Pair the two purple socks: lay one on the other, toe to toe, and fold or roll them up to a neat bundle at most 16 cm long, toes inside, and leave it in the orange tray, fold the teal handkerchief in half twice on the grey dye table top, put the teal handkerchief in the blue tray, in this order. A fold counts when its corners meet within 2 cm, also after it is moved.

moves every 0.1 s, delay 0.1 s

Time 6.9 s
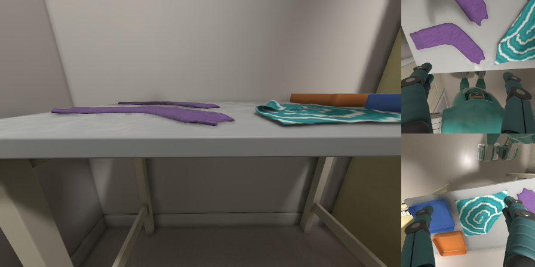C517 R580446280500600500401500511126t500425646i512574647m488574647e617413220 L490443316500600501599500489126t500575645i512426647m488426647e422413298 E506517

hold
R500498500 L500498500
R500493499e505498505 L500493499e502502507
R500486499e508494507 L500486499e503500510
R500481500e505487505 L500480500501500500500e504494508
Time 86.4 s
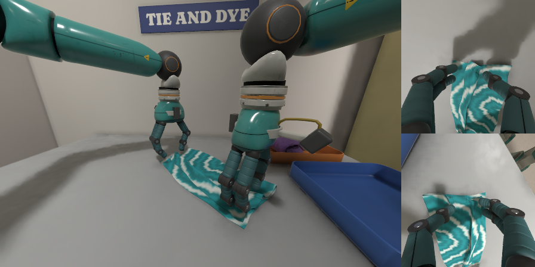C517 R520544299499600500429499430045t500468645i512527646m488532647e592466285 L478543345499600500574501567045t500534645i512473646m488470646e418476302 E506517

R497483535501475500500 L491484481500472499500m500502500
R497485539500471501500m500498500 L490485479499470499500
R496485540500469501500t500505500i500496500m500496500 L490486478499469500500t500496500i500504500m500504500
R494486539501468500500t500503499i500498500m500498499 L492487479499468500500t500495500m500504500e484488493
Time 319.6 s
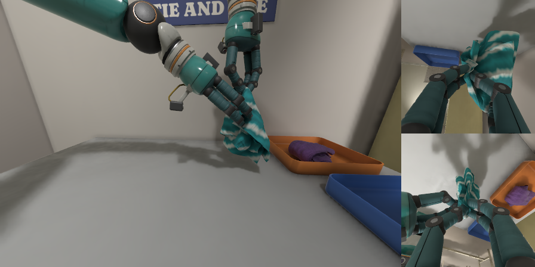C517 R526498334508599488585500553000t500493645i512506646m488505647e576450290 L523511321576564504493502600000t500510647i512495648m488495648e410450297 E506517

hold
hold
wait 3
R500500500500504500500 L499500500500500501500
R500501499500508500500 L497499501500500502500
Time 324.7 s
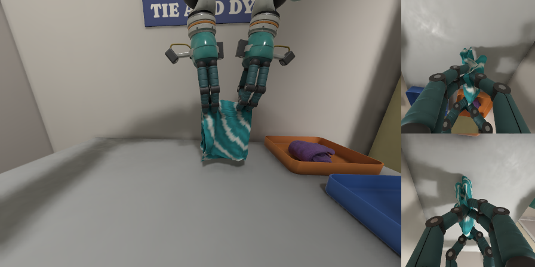C517 R528509335484599499507500400000t500493645i512506646m488505647e592450285 L507508334511599500493501600000t500510646i512495648m488494648e436433297 E506517

R501514494501500500500 L500514495502500501500
R502512489503500500500 L501512489503500500500
R502511486503500500500 L501511486503500500500
R501510484503500500500 L500509484503500500500
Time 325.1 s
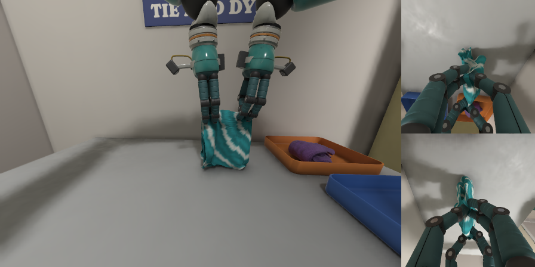C517 R528515332484599501507503400000t500493645i512506646m488505647e594453284 L507514331511599503494497600000t500510646i512495648m488494648e436434298 E506517

R501509484503500500500 L501508484503500500500
R501507484503500500500 L501507484503500500500e502491496
R501507483 L501507483502500500500
R502507483502501501500 L501506483502500500500
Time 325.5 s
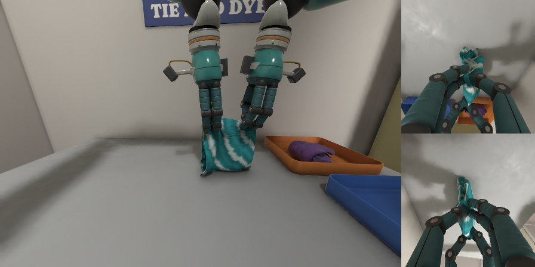C517 R528518325484599506507507401000t500493645i512506646m488505647e600453281 L508518324510599508494493600000t500510646i512495648m488495648e436431297 E506517

R501507484 L500506484502500500500
R501505489501500500500 L501505488
R501504495 L500504494501500500500
R500502503 L499502502
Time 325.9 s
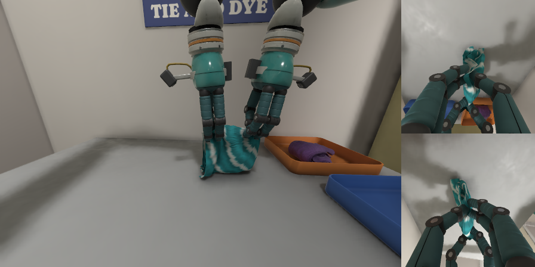C517 R529521319484598508507509401000t500493645i512506646m488505647e603454279 L508520318510599510494490599000t500510646i512495648m488495648e437429296 E506517

R500501509 L499501509
R499500511 L499501512499500500500
R499500512 L499500512
R500500513499500500500 L499500512499500500500
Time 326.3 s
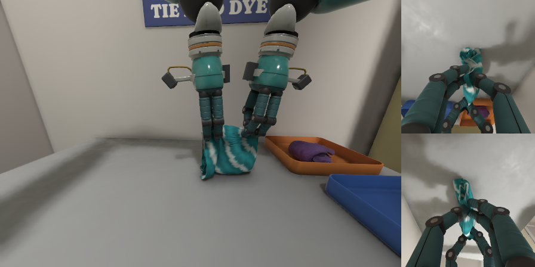C517 R528521323484598508507509401000t500493645i512506646m488505647e602454280 L508521322510599510494491599000t500510646i512495648m488495648e437430296 E506517

R500500513 L499500513499500500500
R499500512 L499500513
R500500512 L499500512499500500500
R500500512499500500500 L499500512
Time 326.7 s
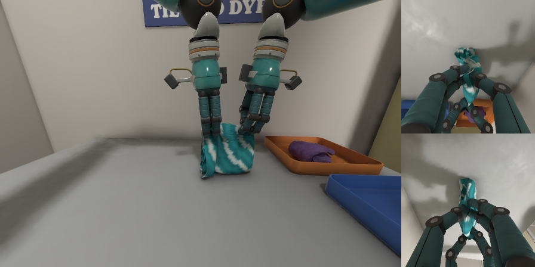C517 R528521328484598507507508401000t500493645i512506646m488505647e599455282 L507521327510599509494492599000t500510646i512495648m488494648e437433297 E506517

R499500511 L499500511
R500500509 L499500508
R500500506 L499500506499499500500
hold
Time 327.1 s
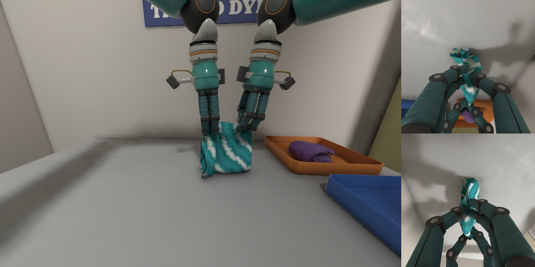C517 R528521333484599506507507400000t500493645i512506646m488505647e597456284 L507521331510599508494493600000t500510646i512495648m488494648e437435298 E506517

L500500501500500500500
L500499500
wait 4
Rt500514493
R500501500t500509496i500494497m500493496
R499501500499500502500t500499499i500502499m500502498
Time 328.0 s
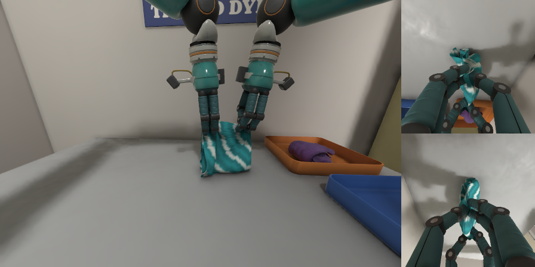C517 R528522333484598506507507400000t500493645i512506646m488505647e596456284 L507521332510599507494493600000t500510646i512495648m488494648e437436299 E506517

R497501500499500504500t500492501i500507501m500509500
R494501500498500508500t500491501i500508501m500509500
R491501500497500512500t500492501m500508501
R490501500497499514500t500497500i500503500m500504500
